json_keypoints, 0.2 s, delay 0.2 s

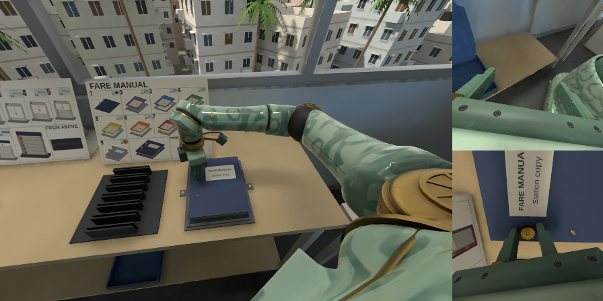R 514 -199 856, 0 0 -100, -96 28 0, 33. L 361 246 615, 21 -85 -48, -97 -25 2, 110. Base. Head -37 43. Camera 163 -50 1303, 58 -44 -69, -61 -80 0
{"right": {"points": [513.3, -199.0, 975.8, 539.1, -206.1, 855.9, 488.6, -191.3, 855.7]}, "left": {"points": [335.8, 348.0, 672.9, 298.0, 229.9, 616.1, 423.9, 261.9, 614.1]}, "base": [0.0, 0.0, 0.000], "head": [-0.651, 0.758]}

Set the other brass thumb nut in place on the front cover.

{"right": {"points": [513.8, -213.9, 1005.2, 543.4, -213.7, 886.0, 490.8, -212.0, 884.6]}, "base": [0.0, -0.1, 0.000]}
